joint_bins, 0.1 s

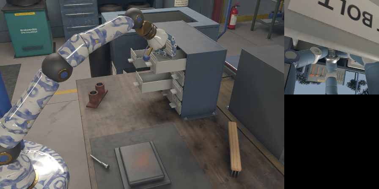R joints -44 36 19 42 -19 57 -65, 511 555 308, 49 55 -68, -60 78 20, 12, tips 0 -14 145, 13 7 145, -12 6 146. Torso joints 524. Camera 706 -448 729, -27 81 -53, 95 31 0

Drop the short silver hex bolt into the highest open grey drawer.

128 128 128 128 128 128 128 0 128 128 128 128 128 128 128 128 128 128
